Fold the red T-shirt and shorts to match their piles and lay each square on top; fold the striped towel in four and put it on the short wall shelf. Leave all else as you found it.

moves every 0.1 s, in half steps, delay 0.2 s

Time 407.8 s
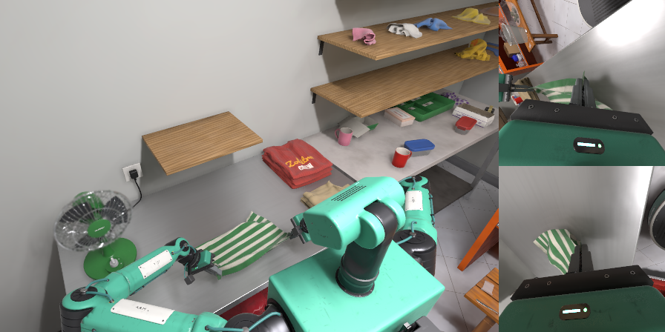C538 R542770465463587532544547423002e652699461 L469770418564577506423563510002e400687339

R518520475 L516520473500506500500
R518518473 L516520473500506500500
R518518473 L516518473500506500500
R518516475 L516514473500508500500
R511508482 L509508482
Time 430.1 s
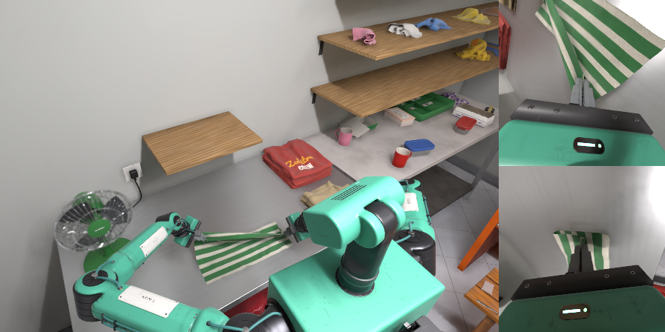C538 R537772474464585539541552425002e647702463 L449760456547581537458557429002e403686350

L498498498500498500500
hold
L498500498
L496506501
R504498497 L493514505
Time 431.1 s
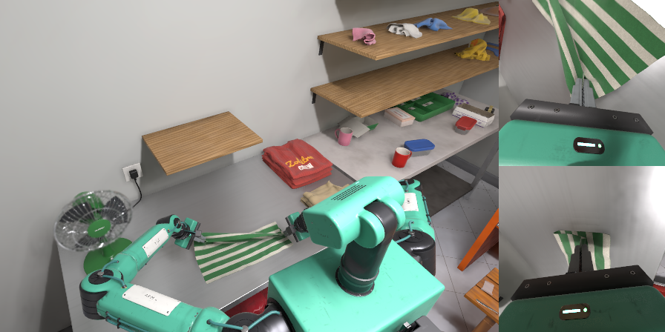C538 R537772475463585539541552425002e647702463 L447766458547580537462556426002e405689352

R507500493 L506486465511530506500
R507502493 L508486460511532506500
R507502493 L510490460511532504500
R505502495 L510496464511532504500
R505502495 L512502464511532502500
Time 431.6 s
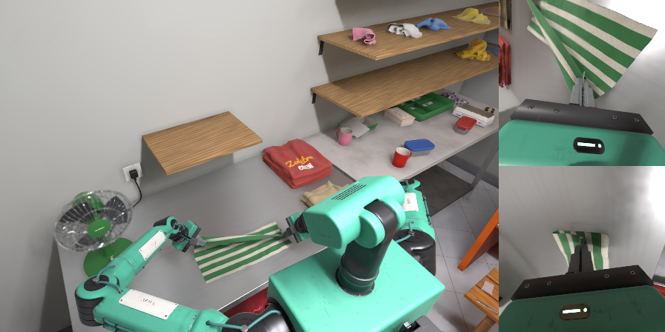C538 R537772474464585539541552425002e647703462 L449764452552580532443560444002e403690348

R505502495 L512506464510532500500
R503502493502500502500 L512508462508532501500
R503502493 L512508464509532503500
R503502493 L514510463511532502500
R503502493 L513512466510530500500
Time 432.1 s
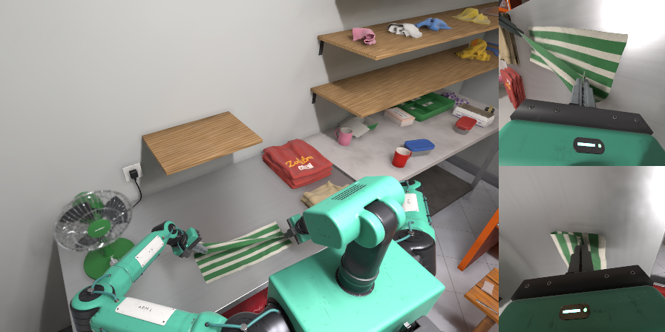C538 R538773472463584539541553425002e648703462 L452765442558578522428562470002e402693343

R503502493500500502500 L513514467508528499500
R503502493 L511514468506526499500
R503502493502500502500 L512514472504522499500
R505504493 L510516474502520500500
R505504493 L510518474502520500500
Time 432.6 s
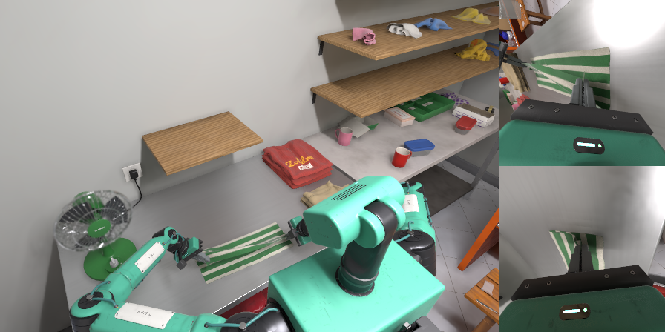C538 R539774471463584540540553425002e648704461 L455769434562577513423564493002e402696341

R503504493 L508518476504518499500
R503504493 L508520476504518499500
R503504493502500502500 L508520476502518500500
R503504495 L509520480502518500500
L506512487
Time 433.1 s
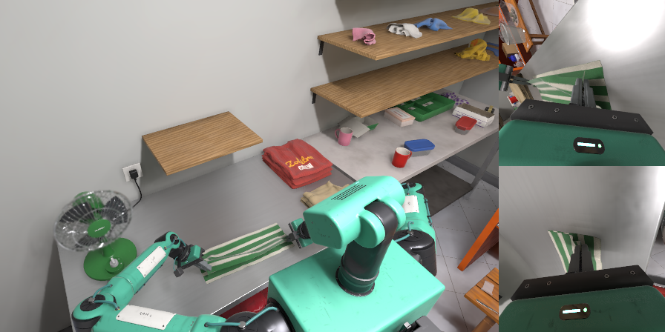C538 R540776470462583540540554426002e649705461 L457774428564576504424564508002e403699341

hold
R502498498
hold
hold
R502498498500500500510 L502498498502500500510
R503498495500500500518 L501496496502500500516
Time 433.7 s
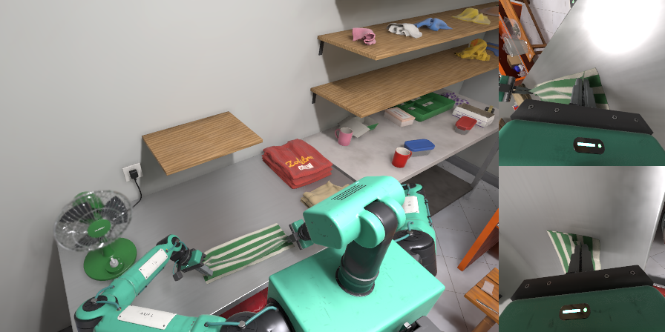C538 R540777470462583541540555426002e649706460 L458777425565576499425564515002e403701341

R503498493
R507498491 L499498492
R512498486 L495498485e495490495
R515500481500500500504 L492498475500500500504e494492487
R517500479 L487496472
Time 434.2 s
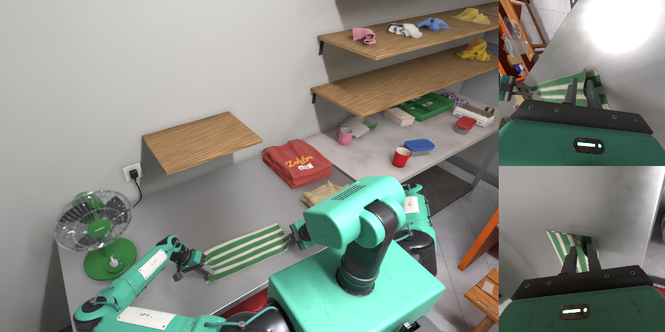C538 R541776468462583541540555426020e651706460 L458777424565576500425564515018e402700340

R517498479 L487498472
R519498481498500498500 L483498472
R522496484495500495506 L481494471500500502506
R523488490490498491500 L481488473501498504500
R521480494488494488504 L488480478501496506504
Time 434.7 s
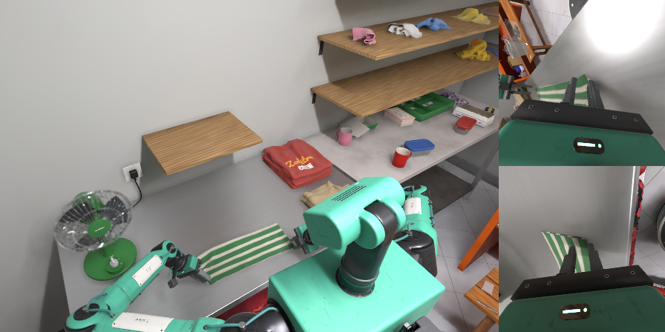C538 R545777464462583540540554426024e654706458 L455777417565576500425564515022e401699334

R515464504488488486500e500456512 L496466487502492514500
R506452513487484484504 L503454491503488520504
R502444522487484484500 L508446497503486520500
R498444523488488488500 L510448498501488516500
R498464514493492493500 L506466501502494510500
